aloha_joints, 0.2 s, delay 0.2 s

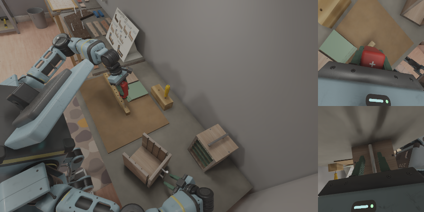R joints 129 54 -114 46 150 -104 61, 540 -437 72, -25 73 -64, -94 -33 0, 37. L joints 148 34 -95 97 109 -76 3, 549 93 215, 17 -30 -94, -87 -50 0, 42. Torso joints 297. Base. Camera 311 -527 944, 39 47 -79, 85 -52 11
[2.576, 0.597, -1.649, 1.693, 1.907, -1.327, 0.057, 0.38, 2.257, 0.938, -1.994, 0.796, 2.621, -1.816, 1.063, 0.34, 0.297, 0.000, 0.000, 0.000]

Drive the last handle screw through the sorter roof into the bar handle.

[2.576, 0.603, -1.650, 1.705, 1.903, -1.328, 0.063, 0.29, 2.257, 0.938, -1.994, 0.795, 2.621, -1.816, 1.064, 0.34, 0.297, 0.000, 0.000, 0.000]
